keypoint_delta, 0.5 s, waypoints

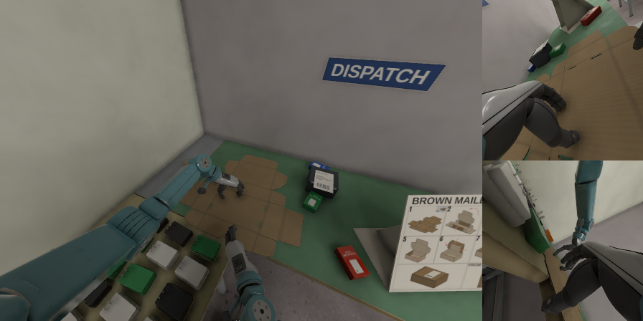R -10 583 233, 8 75 66, -46 -56 69, 80, tips 15 -1 125, 21 94 125, 4 94 125. L -46 585 440, 0 100 1, -98 1 -20, 54, tips 16 -12 124, 21 -82 125, 4 -80 125. Base. Camera 602, 0 65 76, 100 0 0

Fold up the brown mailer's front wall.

R493505520496498503501503497t500501500i500500500m500500500 L498512498495499499504499500t499500500i500499500m500499501 B500500500
